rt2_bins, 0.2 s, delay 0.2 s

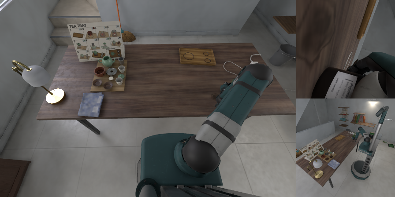R 540 -456 42, 13 -88 -46, 99 15 0, 70, tips 16 7 124, 21 91 126, 4 93 125. Base. Head 0 60. Camera 7 173 848, 50 0 -87, 0 -100 0

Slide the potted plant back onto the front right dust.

0 140 149 128 128 128 137 108 128 128 128 128 128 128 128 128 128 128 128 128 128 128
